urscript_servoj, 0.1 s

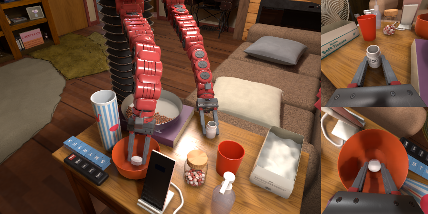R joints 37 33 -1 -3 -14 -23 -155, 640 -642 25, 12 -37 -92, -85 -51 9, 37. L joints -38 28 1 -5 82 -3 93, 748 -367 18, 62 -67 -42, -73 -68 0, 37. Torso joints 437. Camera 1016 -935 581, -54 59 -59, 74 67 -1
servoj([0.6451, 0.5753, -0.0091, -0.0539, -0.2479, -0.3944, -2.7008]) # right
rq_move(138) # right
servoj([-0.6573, 0.4913, 0.0105, -0.0787, 1.4389, -0.0577, 1.6260]) # left
rq_move(137) # left
set_torso([0.437])

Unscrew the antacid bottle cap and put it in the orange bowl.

servoj([0.6461, 0.5699, -0.0100, -0.0445, -0.2455, -0.4019, -2.7060]) # right
rq_move(96) # right
servoj([-0.6586, 0.4903, 0.0118, -0.0768, 1.4051, -0.0584, 1.6599]) # left
rq_move(63) # left
